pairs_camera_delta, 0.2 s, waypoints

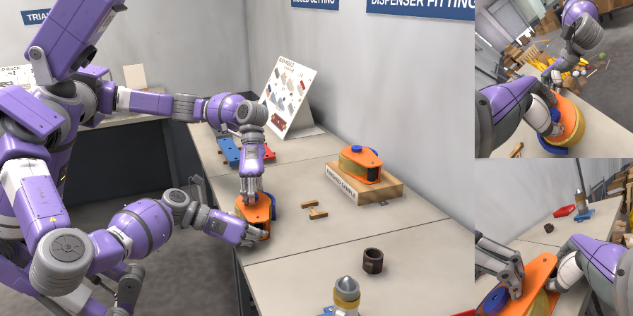R 52 181 947, 71 24 66, 59 29 -75, 18, tips 15 24 124, 15 70 126, 7 43 73, -10 41 64. L 34 101 1008, 9 91 41, 9 -42 90, 42, tips 15 -18 124, 24 -75 126, 6 -75 126, -10 -41 64. Camera 1390, -8 -90 -42

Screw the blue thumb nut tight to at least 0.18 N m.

R: position x=-6 y=+2 z=-4 grip=-1 thumb thumb_x=+0 thumb_y=-1 thumb_z=+0 index index_x=+0 index_y=+0 index_z=+0 middle middle_x=+0 middle_y=+1 middle_z=+2 ring ring_x=+0 ring_y=+0 ring_z=+1 | L: position x=-1 y=-10 z=-4 grip=+1 thumb thumb_x=+0 thumb_y=+0 thumb_z=+0 index index_x=+0 index_y=+0 index_z=+0 middle middle_x=+0 middle_y=+0 middle_z=+0 ring ring_x=+0 ring_y=+1 ring_z=+2
